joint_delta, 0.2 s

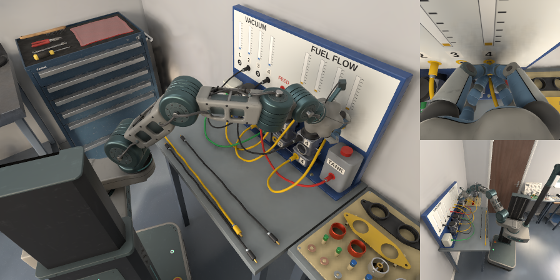R joints 91 27 41 60 -40 35 126, -70 -783 223, 22 -71 -67, -81 24 -53, 7, tips 0 -10 159, 9 0 159, 0 17 157, -17 0 157. Torso joints 550. Base. Camera -591 -283 800, 70 -14 -70, -26 -96 -7

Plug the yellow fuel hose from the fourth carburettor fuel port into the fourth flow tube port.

R497490516487507486498493t500509496i487500494m500492497r509500497 B500500500
